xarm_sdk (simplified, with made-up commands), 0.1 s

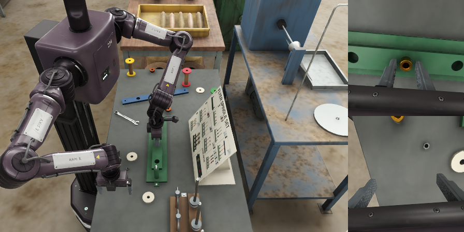R 247 -302 72, 0 0 -100, 96 27 0, 110. L 321 17 49, 0 0 -100, 30 -96 0, 33. Base. Camera 621 -809 1124, -18 67 -72, 96 27 2
right.set_servo_cartesian([247.0, -302.4, 71.7, -179.8, -0.2, 105.7])
right.set_gripper_position(850)
left.set_servo_cartesian([321.2, 16.6, 49.4, 179.9, -0.3, 17.2])
left.set_gripper_position(258)
base.move(0.0, 0.0, 0.0)

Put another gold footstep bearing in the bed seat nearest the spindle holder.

right.set_servo_cartesian([247.2, -302.5, 71.5, -179.8, -0.2, 105.7])
left.set_servo_cartesian([322.4, 25.2, 69.8, 180.0, -0.2, 17.2])
base.move(-0.1, -0.1, 0.0)
